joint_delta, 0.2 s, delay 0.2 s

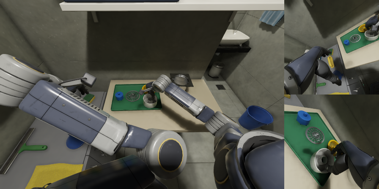R joints 41 52 -74 86 29 -69 26, 589 -184 88, 2 -10 -99, 99 17 0, 28, tips 15 17 124, 15 76 126, 6 43 75, -10 40 66, -22 39 60. L joints -69 85 54 124 -76 -99 -48, 405 142 328, 0 0 -100, -100 0 0, 96, tips 15 12 123, 21 -106 124, 4 -106 125, -13 -107 122, -28 -104 102. Torso joints 665. Base. Camera 111 -19 659, 65 -14 -75, -22 -98 0

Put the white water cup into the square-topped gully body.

R501487494492488514500501t500499501i500500500m500500500r500500500l501500500
